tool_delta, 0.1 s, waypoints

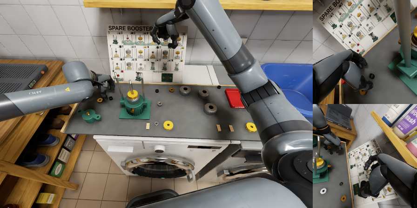R 33 273 515, 0 100 -1, -74 1 67, 20, tips 17 21 108, 26 71 109, 6 44 74, -13 40 66. L -238 485 459, -1 100 -1, -14 -1 -99, 52, tips 17 -12 124, 27 -81 125, 6 -81 125, -13 -41 66. Base. Head -12 52. Camera 549, 0 78 62, 100 0 0

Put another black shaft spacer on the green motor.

R500499501500500500499t500500500i500500500m500500499r500500499 L500500508501499501501t500500500i500500500r500500500 B500500500 E497499
